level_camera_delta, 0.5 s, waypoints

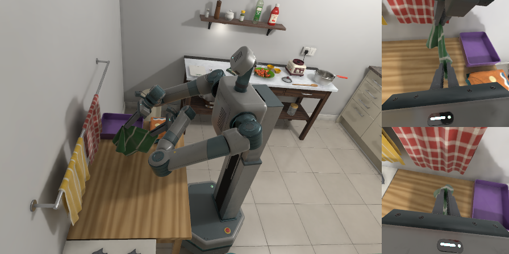R -231 953 1076, -59 78 -21, -18 13 98, 10. L -88 1008 1092, -71 70 4, -7 -14 99, 11. Base. Camera 1238, 9 65 76, 99 -13 0

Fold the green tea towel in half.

R492532515508501471494 L501491515500499471496 B500500500
